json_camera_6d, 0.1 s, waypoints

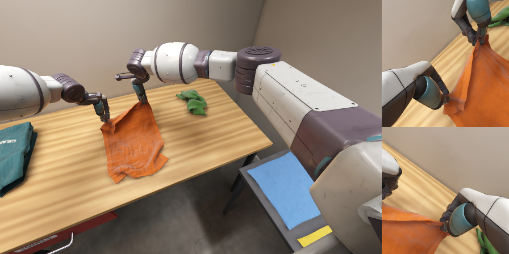R -261 -148 856, 6 76 65, -43 -56 70, 0, tips 21 47 154, 31 63 155, 5 61 153. L -434 -46 805, 2 77 64, 10 64 -77, 0, tips 19 -50 153, 25 -70 154, 5 -54 151. Base. Head -20 49. Camera 1497, 0 -66 -75
{"right": {"position": [-0.261, -0.148, 0.856], "rotation": [-0.901, 0.323, -0.290, -0.430, -0.564, 0.705], "gripper": 0.000, "thumb": [0.021, 0.047, 0.154], "index": [0.031, 0.063, 0.155], "middle": [0.005, 0.061, 0.153]}, "left": {"position": [-0.434, -0.046, 0.805], "rotation": [0.995, -0.080, 0.058, 0.096, 0.636, -0.766], "gripper": 0.000, "thumb": [0.019, -0.050, 0.153], "index": [0.025, -0.070, 0.154], "middle": [0.005, -0.054, 0.151]}, "base": [0.000, 0.000, 0.000], "head": [-0.351, 0.851]}

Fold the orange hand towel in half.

{"right": {"position": [-0.272, -0.149, 0.900], "rotation": [-0.905, 0.316, -0.286, -0.420, -0.547, 0.725], "gripper": 0.001, "thumb": [0.027, 0.087, 0.135], "index": [0.028, 0.035, 0.141], "middle": [0.007, 0.053, 0.148]}, "left": {"position": [-0.442, -0.051, 0.839], "rotation": [0.995, -0.079, 0.060, 0.096, 0.615, -0.782], "gripper": 0.000, "thumb": [0.027, -0.086, 0.135], "index": [0.029, -0.048, 0.144], "middle": [0.008, -0.048, 0.147]}, "base": [0.000, 0.000, 0.000], "head": [-0.349, 0.850]}
